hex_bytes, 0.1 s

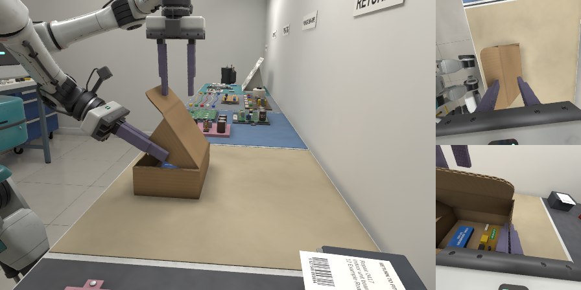R -114 231 675, 86 51 -6, -6 0 -100, 2. L -93 103 779, 3 100 0, 100 -3 -7, 51. Base. Camera 332, 1 29 96, 100 -4 0

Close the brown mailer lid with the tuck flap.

800800800800800800FFF7FB7DA863800800800987800800800
